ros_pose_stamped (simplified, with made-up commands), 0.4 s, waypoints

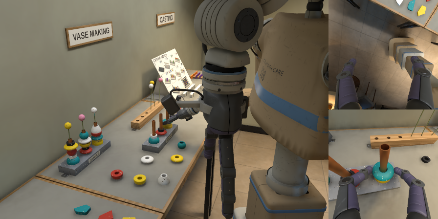R 361 -524 65, 67 -48 -57, -58 -82 1, 49, tips 0 -33 146, 0 33 147. L 323 368 371, 0 0 -100, 0 -100 0, 126, tips 0 75 146, 0 -74 147. Base. Camera 418 744 640, -3 -93 -38, -100 3 -1
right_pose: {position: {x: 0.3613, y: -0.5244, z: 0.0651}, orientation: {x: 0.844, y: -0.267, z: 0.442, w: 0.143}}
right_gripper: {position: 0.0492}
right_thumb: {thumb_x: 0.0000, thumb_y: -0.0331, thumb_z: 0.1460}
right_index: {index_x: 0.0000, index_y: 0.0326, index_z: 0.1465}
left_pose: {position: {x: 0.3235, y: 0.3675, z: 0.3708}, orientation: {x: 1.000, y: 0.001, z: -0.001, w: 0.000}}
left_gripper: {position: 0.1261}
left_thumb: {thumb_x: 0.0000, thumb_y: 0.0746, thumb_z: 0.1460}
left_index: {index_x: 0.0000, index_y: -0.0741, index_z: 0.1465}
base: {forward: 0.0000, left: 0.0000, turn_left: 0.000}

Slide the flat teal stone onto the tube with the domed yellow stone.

right_pose: {position: {x: 0.3637, y: -0.5283, z: 0.0899}, orientation: {x: 0.843, y: -0.270, z: 0.441, w: 0.145}}
right_gripper: {position: 0.0624}
right_thumb: {thumb_x: 0.0000, thumb_y: -0.0393, thumb_z: 0.1460}
right_index: {index_x: 0.0000, index_y: 0.0387, index_z: 0.1465}
left_pose: {position: {x: 0.3233, y: 0.3674, z: 0.3709}, orientation: {x: 1.000, y: 0.001, z: -0.002, w: 0.000}}
base: {forward: 0.0000, left: 0.0002, turn_left: 0.000}
